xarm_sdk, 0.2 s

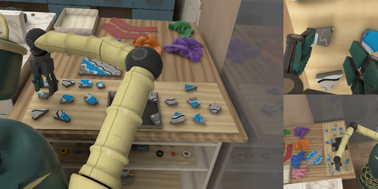R 448 409 891, -1 -1 -100, 34 -94 1, 59. Base. Camera -63 -492 1615, 64 47 -60, 63 -77 6
arm.set_servo_cartesian([448.1, 408.6, 891.1, 179.5, 0.6, 19.6])
arm.set_gripper_position(449)
base.move(0.0, 0.0, 0.0)

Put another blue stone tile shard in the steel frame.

arm.set_servo_cartesian([429.1, 425.5, 881.3, 179.9, 0.2, 20.1])
base.move(-0.1, 0.0, 0.0)
